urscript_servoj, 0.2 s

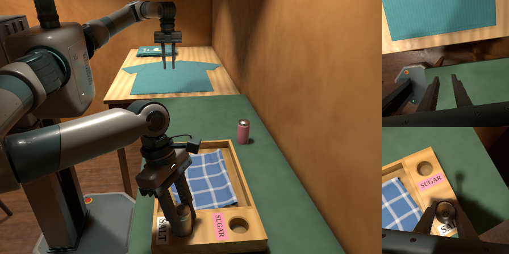R joints 104 90 -105 123 -106 83 -112, 468 -559 70, 24 -16 -96, -56 -83 0, 43. L joints 112 65 -97 130 106 -95 -26, 437 327 169, -2 0 -100, 100 0 -2, 32. Torso joints 647. Base. Camera 464 -980 556, 5 87 -49, 100 -7 -2
servoj([1.8219, 1.5771, -1.8308, 2.1415, -1.8539, 1.4446, -1.9610]) # right
rq_move(170) # right
servoj([1.9549, 1.1416, -1.6976, 2.2611, 1.8507, -1.6501, -0.4469]) # left
rq_move(192) # left
set_torso([0.647])
set_base([0.000, 0.000, 0.0000])

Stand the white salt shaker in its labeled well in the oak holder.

servoj([1.8196, 1.5805, -1.8322, 2.1438, -1.8559, 1.4416, -1.9609]) # right
rq_move(190) # right
set_base([0.000, 0.000, -0.0002])
